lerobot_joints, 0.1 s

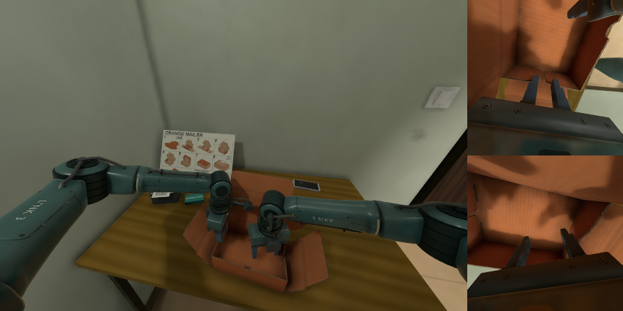R joints 79 19 -101 96 -101 77 -120, 417 -31 57, -1 0 -100, 33 -95 0, 60. L joints 84 32 -102 98 86 -77 -29, 438 118 80, -6 0 -100, -99 10 6, 25. Torso joints 398. Base. Head 11 29. Camera 118 16 573, 86 16 -49, 18 -98 0
{"right_j1.pos": 79.4, "right_j2.pos": 19.3, "right_j3.pos": -100.5, "right_j4.pos": 95.9, "right_j5.pos": -101.3, "right_j6.pos": 77.4, "right_j7.pos": -120.3, "right_grip.pos": 55, "left_j1.pos": 84.3, "left_j2.pos": 32.3, "left_j3.pos": -102.0, "left_j4.pos": 98.2, "left_j5.pos": 86.0, "left_j6.pos": -77.5, "left_j7.pos": -29.1, "left_grip.pos": 23, "t1.pos": 398.2, "forward.pos": 0.0, "left.pos": 0.0, "turn_left.pos": 0.0, "pan.pos": 10.5, "tilt.pos": 29.2}

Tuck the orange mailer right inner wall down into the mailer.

{"right_j1.pos": 85.3, "right_j2.pos": 20.8, "right_j3.pos": -96.2, "right_j4.pos": 99.4, "right_j5.pos": -95.2, "right_j6.pos": 83.1, "right_j7.pos": -119.7, "right_grip.pos": 45, "left_j1.pos": 83.4, "left_j2.pos": 32.1, "left_j3.pos": -102.5, "left_j4.pos": 97.6, "left_j5.pos": 85.4, "left_j6.pos": -76.7, "left_j7.pos": -29.3, "left_grip.pos": 24, "t1.pos": 397.9, "forward.pos": 0.0, "left.pos": 0.1, "turn_left.pos": 0.0, "pan.pos": 10.5, "tilt.pos": 29.2}
